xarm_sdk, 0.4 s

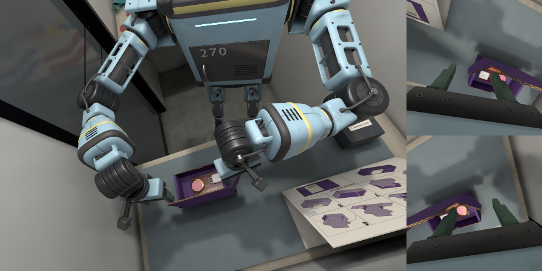R 585 -202 210, 16 7 -98, 19 -98 -4, 74. L 496 44 209, 17 5 -98, 46 -89 3, 74. Base. Camera 603 56 798, -37 -21 -91, -9 98 -19
right.set_servo_cartesian([584.8, -202.1, 209.9, -177.5, -10.0, 10.3])
right.set_gripper_position(573)
left.set_servo_cartesian([496.2, 44.4, 209.2, 178.2, -10.0, 27.5])
left.set_gripper_position(571)
base.move(0.0, 0.0, 0.0)

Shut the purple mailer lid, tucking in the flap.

right.set_servo_cartesian([618.9, -218.0, 216.3, -173.7, -1.1, 14.1])
right.set_gripper_position(596)
left.set_servo_cartesian([512.6, 78.8, 214.7, 174.4, -0.5, 24.2])
left.set_gripper_position(594)
base.move(0.0, -0.1, 0.0)
